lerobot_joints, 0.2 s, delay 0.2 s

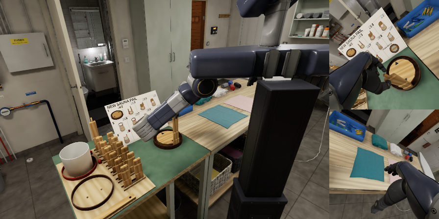R joints 54 67 -64 109 57 -87 23, 500 -200 1232, 0 0 -100, 95 30 0, 96, tips 15 -12 123, 21 106 124, 4 106 125, -13 107 122, -28 104 102. L joints 98 52 -107 133 15 -92 72, 354 325 1114, 3 -1 -100, -76 -66 -2, 14, tips 15 -27 124, 15 -67 125, 7 -43 72, -10 -40 64, -21 -39 59. Torso joints 790. Base. Camera -623 328 1645, 89 5 -45, 3 -100 -4
{"right_j1.pos": 54.1, "right_j2.pos": 66.6, "right_j3.pos": -64.3, "right_j4.pos": 108.7, "right_j5.pos": 57.1, "right_j6.pos": -86.6, "right_j7.pos": 23.1, "right_grip.pos": 100, "right_thumb_x.pos": 15.0, "right_thumb_y.pos": -12.0, "right_thumb_z.pos": 123.1, "right_index_x.pos": 21.1, "right_index_y.pos": 105.7, "right_index_z.pos": 124.2, "right_middle_x.pos": 4.0, "right_middle_y.pos": 106.3, "right_middle_z.pos": 125.3, "right_ring_x.pos": -12.5, "right_ring_y.pos": 106.7, "right_ring_z.pos": 121.6, "right_little_x.pos": -28.1, "right_little_y.pos": 104.4, "right_little_z.pos": 102.2, "left_j1.pos": 98.2, "left_j2.pos": 52.2, "left_j3.pos": -107.2, "left_j4.pos": 133.4, "left_j5.pos": 14.8, "left_j6.pos": -92.4, "left_j7.pos": 71.9, "left_grip.pos": 14, "left_thumb_x.pos": 14.9, "left_thumb_y.pos": -26.6, "left_thumb_z.pos": 124.0, "left_index_x.pos": 15.4, "left_index_y.pos": -67.5, "left_index_z.pos": 125.2, "left_middle_x.pos": 6.7, "left_middle_y.pos": -42.7, "left_middle_z.pos": 72.1, "left_ring_x.pos": -10.1, "left_ring_y.pos": -40.3, "left_ring_z.pos": 63.5, "left_little_x.pos": -21.3, "left_little_y.pos": -38.9, "left_little_z.pos": 58.7, "t1.pos": 790.3, "forward.pos": 0.0, "left.pos": 0.0, "turn_left.pos": 0.0}

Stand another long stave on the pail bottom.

{"right_j1.pos": 54.1, "right_j2.pos": 66.7, "right_j3.pos": -64.3, "right_j4.pos": 108.6, "right_j5.pos": 57.1, "right_j6.pos": -86.6, "right_j7.pos": 23.2, "right_grip.pos": 100, "right_thumb_x.pos": 14.9, "right_thumb_y.pos": -12.0, "right_thumb_z.pos": 123.1, "right_index_x.pos": 21.1, "right_index_y.pos": 105.6, "right_index_z.pos": 124.3, "right_middle_x.pos": 3.9, "right_middle_y.pos": 106.3, "right_middle_z.pos": 125.3, "right_ring_x.pos": -12.6, "right_ring_y.pos": 106.7, "right_ring_z.pos": 121.6, "right_little_x.pos": -28.2, "right_little_y.pos": 104.3, "right_little_z.pos": 102.2, "left_j1.pos": 105.9, "left_j2.pos": 59.2, "left_j3.pos": -96.7, "left_j4.pos": 127.0, "left_j5.pos": 29.4, "left_j6.pos": -82.3, "left_j7.pos": 59.4, "left_grip.pos": 15, "left_thumb_x.pos": 15.1, "left_thumb_y.pos": -26.8, "left_thumb_z.pos": 124.1, "left_index_x.pos": 15.3, "left_index_y.pos": -67.2, "left_index_z.pos": 125.2, "left_middle_x.pos": 5.7, "left_middle_y.pos": -43.6, "left_middle_z.pos": 73.8, "left_ring_x.pos": -10.0, "left_ring_y.pos": -40.2, "left_ring_z.pos": 66.1, "left_little_x.pos": -20.9, "left_little_y.pos": -38.9, "left_little_z.pos": 59.1, "t1.pos": 790.4, "forward.pos": 0.1, "left.pos": -0.1, "turn_left.pos": 0.0}
